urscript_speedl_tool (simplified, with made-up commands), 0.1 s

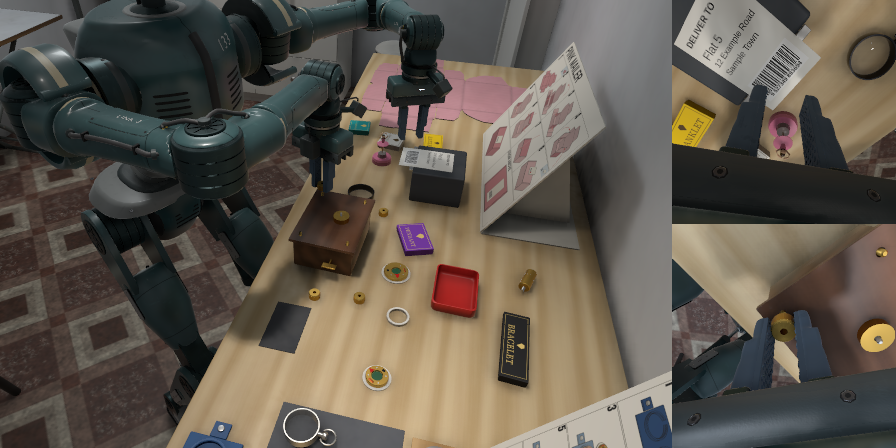R -18 547 795, 0 100 0, 78 0 -62, 18. L 168 511 934, 0 100 0, -98 0 -21, 29. Base. Camera 646, 1 63 77, 100 -2 0

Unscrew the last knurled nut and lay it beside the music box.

right: speedl(in_tool([-0.132, 0.075, -0.057, 0.00, 0.00, 1.57]), a=5)
right: rq_move(235)
left: speedl(in_tool([0.000, 0.000, 0.000, 0.00, 0.00, 0.00]), a=5)
left: rq_move(189)
set_base([0.000, 0.000, 0.00])
